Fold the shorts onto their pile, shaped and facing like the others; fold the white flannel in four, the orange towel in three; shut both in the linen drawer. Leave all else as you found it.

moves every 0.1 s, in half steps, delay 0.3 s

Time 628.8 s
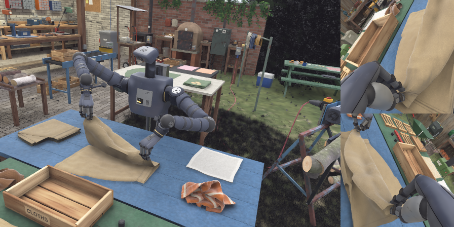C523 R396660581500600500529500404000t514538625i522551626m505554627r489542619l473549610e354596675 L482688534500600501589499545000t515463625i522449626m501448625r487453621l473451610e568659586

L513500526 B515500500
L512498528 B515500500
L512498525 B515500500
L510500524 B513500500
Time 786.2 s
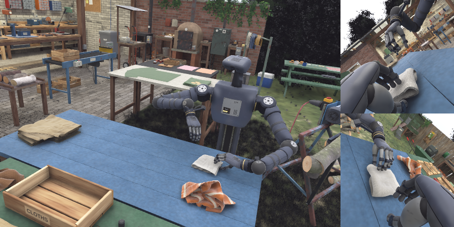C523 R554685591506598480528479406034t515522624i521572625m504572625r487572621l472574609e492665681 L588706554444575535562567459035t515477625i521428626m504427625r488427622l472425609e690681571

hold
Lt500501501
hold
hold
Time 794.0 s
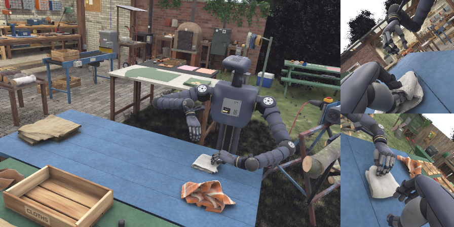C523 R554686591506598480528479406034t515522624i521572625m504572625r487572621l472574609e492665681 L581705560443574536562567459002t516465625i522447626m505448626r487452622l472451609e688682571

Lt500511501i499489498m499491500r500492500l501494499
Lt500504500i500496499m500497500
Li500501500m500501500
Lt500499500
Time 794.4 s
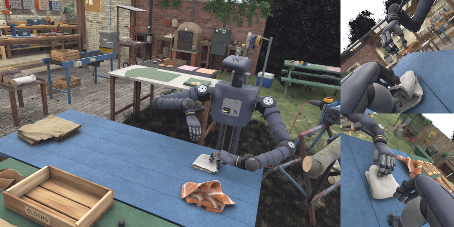C523 R554686591506598480528479406034t515522624i521572625m504572625r487572621l472574609e492665681 L581706560443574535562567459017t515469624i521437626m504437625r487438622l471433610e688682571

Li500502501
hold
hold
L500502500
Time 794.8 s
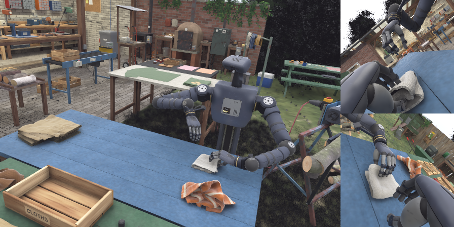C523 R554686591506598480528479406034t515522624i521572625m504572625r487572621l472574609e492665681 L581706560444575535562567459027t515474624i521432625m504432625r487433622l472430609e688682571

hold
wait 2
L507500497
L512500494
L520500489t500501501
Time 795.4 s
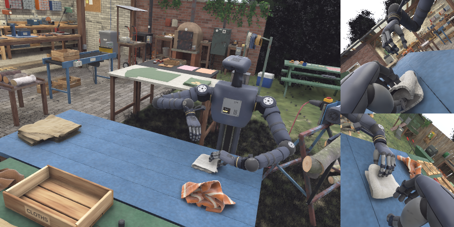C523 R554686591506598480528479406034t515522624i521572625m504572625r487572621l472574609e492665681 L581706560444575535562567459026t515473624i521433625m504432625r487433622l472430609e688682571

L525500486
L529500483e516492499
L530498482e517490497
L531494483e518490498
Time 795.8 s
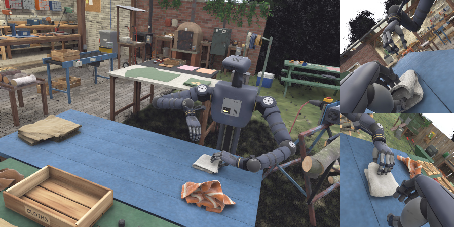C523 R554686591506598480528479406034t515522624i521572625m504572625r487572621l472574609e492665681 L584706558444575535563567459026t515473624i521433625m504432625r487433622l472430609e689682572

L531492483
L529486483500498497500t500501500
L525484486497494493500
L520480489495488487500
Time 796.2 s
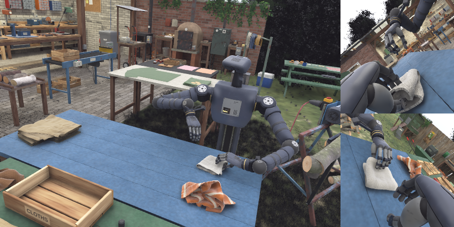C523 R554686591506598480528479406034t515522624i521572625m504572625r487572621l472574609e492665681 L591705554443575535563567459026t515474625i521433625m504432625r487433622l472430609e693680571

L517476490490484479500
L515472489489482473500
L514468490489482473500
L511466491490480476500e527444489
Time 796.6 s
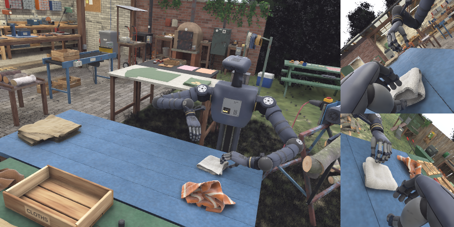C523 R554686591506598480528479406034t515522624i521572625m504572625r487572621l472574609e492665681 L596702551447580530570561462027t515474625i521433625m504432625r487433622l472430609e698677571

L510464492490480476500
L507464493490482476500
L503466495490484479500
L501472496494488484500
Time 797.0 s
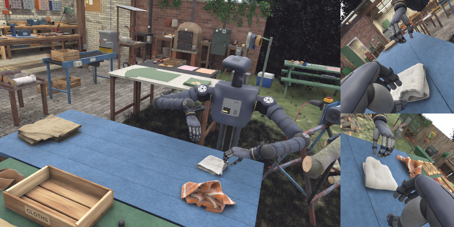C523 R554686591506598480528479406034t515522624i521572625m504572625r487572621l472574609e492665681 L599696548461590517585543469027t515474625i521433625m504432625r487433622l472430609e705666569

L501478496495490489500
L501488498497494493500
hold
hold
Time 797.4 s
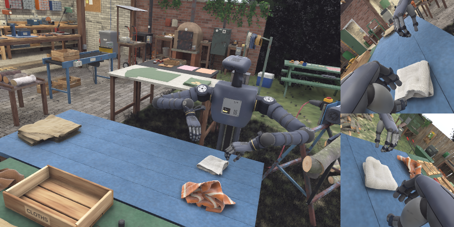C523 R554686591506598480528479406034t515522624i521572625m504572625r487572621l472574609e492665681 L600689547473596508593528477027t515474625i521433625m504432625r487433622l472430609e707656567

hold
hold
hold
L499500502
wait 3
L498500503500502497500t500507500i500492500m500492501r500492500l500492500
L493502507498504496500t500516500i500484500m500484501r500484500l500484500
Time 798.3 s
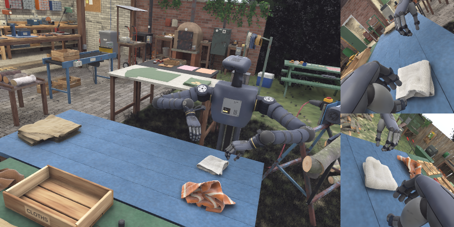C523 R554686591506598480528479406034t515522624i521572625m504572625r487572621l472574609e492665681 L600688547474596506594526478027t515474625i521433625m504432625r487433622l472430609e707654567

L486502510496506495500t500523500i500477500m500478501r500477500l500477498
L484502513497506493500t500527500i500474500m500475500r501480500l500477495
L481502516499506492500m500482499r500483499
L479504517497506491500r500489499
L479504517496508492500
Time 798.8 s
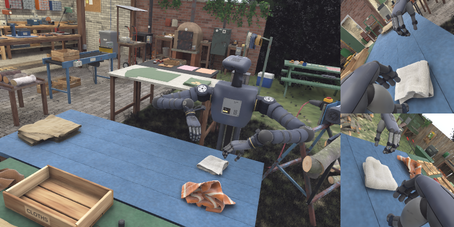C523 R554686591506598480528479406034t515522624i521572625m504572625r487572621l472574609e492665681 L599689548476597506594524476047t515484625i521422626m504422626r487422622l472419610e705654566

L479504517496508492500r500497500e471486489
L479504517497508491500
L479502517497506491500
L479502517497506491500
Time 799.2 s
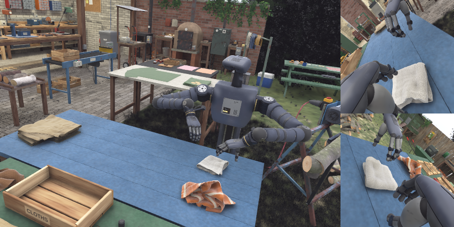C523 R554686591506598480528479406034t515522624i521572625m504572625r487572621l472574609e492665681 L595689552483598505594517470092t515507625i521400626m504400625r487400621l472400605e699653564

L479504517496508492500
L479504517496508492500
L480504518497508491500
L481504516499508492500
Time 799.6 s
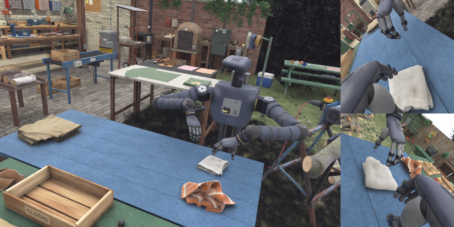C523 R554686591506598480528479406034t515522624i521572625m504572625r487572621l472574609e492665681 L590690555491600503593510465092t515507624i521399626m504400625r487399622l472400605e692650562

L483504515497506493500
L486502512496504495500
L489500509498504496500
hold
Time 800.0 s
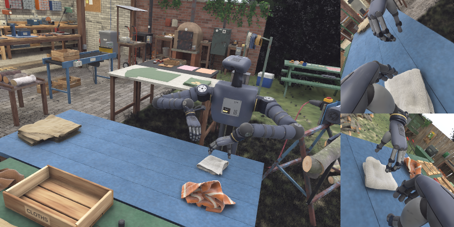C523 R554686591506598480528479406034t515522624i521572625m504572625r487572621l472574609e492665681 L586691559497600501591503459092t515507624i521399626m504400625r487399622l472400605e685649561

hold
hold
hold
L500506500
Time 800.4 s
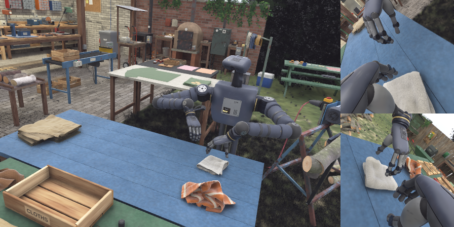C523 R554686591506598480528479406034t515522624i521572625m504572625r487572621l472574609e492665681 L584692561500600500590500456092t515507624i521399626m504400625r487399622l472400605e682648560

L500512500
L500520500
L499522502
L499526502e502508501
L500530500e502508501
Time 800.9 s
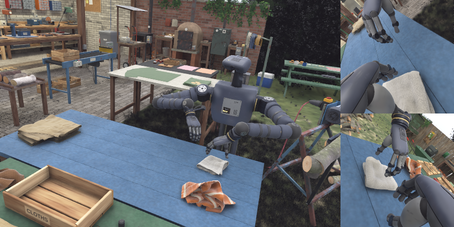C523 R554686591506598480528479406034t515522624i521572625m504572625r487572621l472574609e492665681 L584693560500600500590500456092t515507624i521399626m504400625r487399622l472400605e682649560

L500530500
L500530500500498500500
L499528502
L499524502
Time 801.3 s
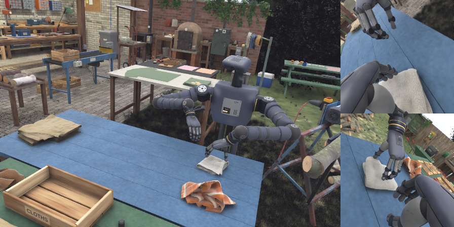C523 R554685591506598480528479406034t515522624i521572625m504572625r487572621l472574609e492665681 L584698561500600500590500456092t515507624i521399626m504400625r487399622l472400605e682651560

L498518499
L500514500
L500510500
hold
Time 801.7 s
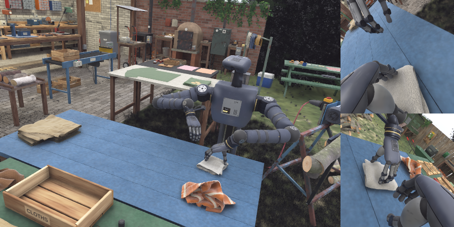C523 R554686591506598480528479406034t515522624i521572625m504572625r487572621l472574609e492665681 L583704561500600500590500457092t515507624i521400626m504400625r487399622l472400605e682654561

hold
Li500501500m500499501
hold
hold
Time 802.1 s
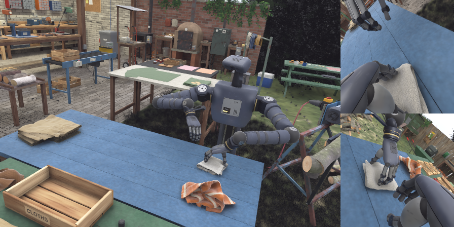C523 R554685592506598480528479406034t515522624i521572625m504572625r487572621l472574609e492665681 L583706561500600500590500457093t515507624i521399625m504400625r487399622l472400605e682655561

L502504501i500502500
Lm501499500
hold
hold
hold
L500506500t500499499m500499499
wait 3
Li500502501
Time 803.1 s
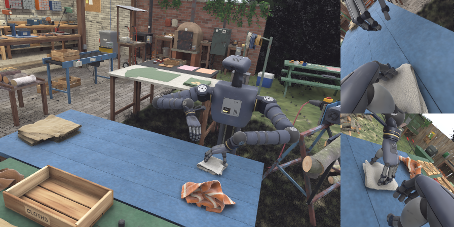C523 R554685592506598480528479406034t515522624i521572625m504572625r487572621l472574609e492665681 L583706561499600500590501457092t515506624i521399625m504400625r488399622l472400605e682655561

Lt500500501m499499501
hold
Lt500500501m499500501
L500500500500500500500
L500490500
L501478498500500497500
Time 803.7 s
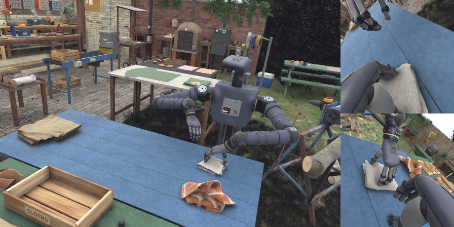C523 R554685592506598480528479406034t515522624i521572625m504572625r487572621l472574609e492665681 L583706561499600500590501457093t515507624i521400625m504399625r488399622l472400605e682655561

L501460498
L500446500i500499500
L502438501500498500500
L503436500500494500500
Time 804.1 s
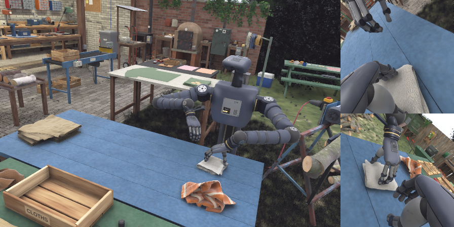C523 R554686591506598480528479406034t515522624i521572625m504572625r487572621l472574609e492665681 L583704561499600500590501457092t515507625i521401626m504399626r488399622l472400605e682654561

L506438492500486500500e511464498
L510444482501476498500e522462500
L517448468501468498500e526464501
L522452457500468500500e529468503
